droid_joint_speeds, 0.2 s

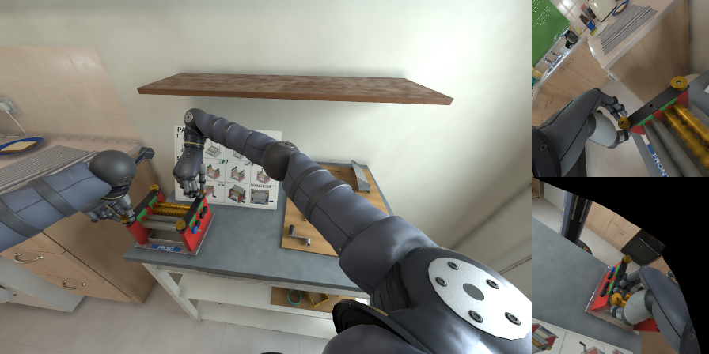R joints 87 12 -75 37 113 -107 -104, 603 -101 141, 0 1 -100, -71 70 1, 21, tips 15 26 124, 24 63 126, 6 62 126, -10 40 66, -21 39 59. L joints 90 20 -87 87 54 -105 106, 614 109 141, 0 0 -100, -71 -71 0, 21, tips 15 -27 124, 24 -63 126, 6 -63 126, -10 -40 66, -22 -39 60. Torso joints 683. Base. Head -33 39. Camera 122 -47 546, 65 -43 -63, -55 -84 0

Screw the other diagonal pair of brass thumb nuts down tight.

[0.00, -0.01, 0.00, -0.02, 0.00, 0.00, -0.01, 0.94, 0.004, 0.033, -0.007, -0.004, 0.009, -0.008, 0.000, 0.006, -0.008, 0.000, 0.000, 0.000, 0.000, 0.000, 0.000, 0.00, 0.00, 0.00, 0.00, 0.00, 0.00, 0.00, 0.96, 0.002, -0.038, -0.007, -0.001, 0.006, -0.004, 0.001, 0.017, -0.007, 0.000, 0.000, -0.013, 0.001, -0.003, -0.010, 0.000, 0.000, 0.000, 0.00, 0.00, 0.00]
